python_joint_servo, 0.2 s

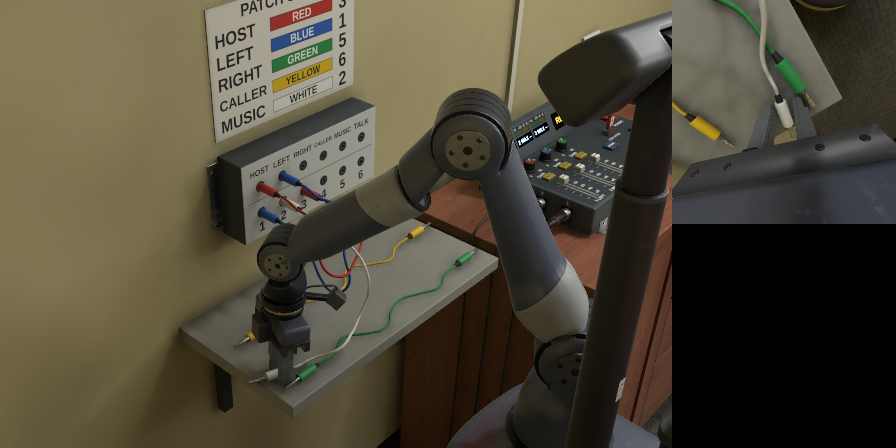R joints -35 33 92 3 51 -41, 420 261 13, 3 7 -100, -96 28 -1, 25. Torso joints 402. Camera -412 912 953, 62 -58 -53, -68 -73 0
arm.servo_j([-0.604, 0.582, 1.613, 0.053, 0.886, -0.710])
arm.gripper.move(0.025)
torso.move(0.402)

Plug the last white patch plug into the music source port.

arm.servo_j([-0.605, 0.582, 1.612, 0.052, 0.888, -0.709])
arm.gripper.move(0.000)
